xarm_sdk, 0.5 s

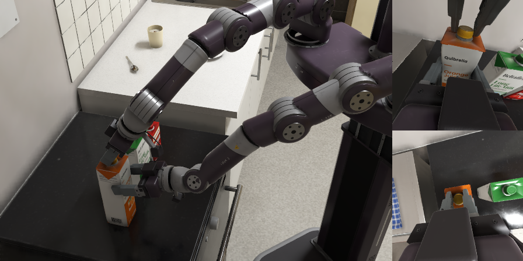R 705 -180 244, 37 -39 -84, -72 -69 1, 26. L 686 -161 161, 68 -68 -27, -70 -71 0, 68. Camera 957 729 1092, -38 -67 -64, -87 50 -1
right.set_servo_cartesian([704.8, -179.7, 244.3, 179.6, -32.6, -45.8])
right.set_gripper_position(237)
left.set_servo_cartesian([686.2, -161.0, 160.8, -179.9, -74.6, -44.8])
left.set_gripper_position(613)

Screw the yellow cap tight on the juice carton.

right.set_servo_cartesian([704.9, -179.8, 244.0, 179.5, -32.5, -45.8])
right.set_gripper_position(345)
left.set_servo_cartesian([686.3, -161.7, 161.0, -180.2, -74.5, -44.4])
left.set_gripper_position(749)
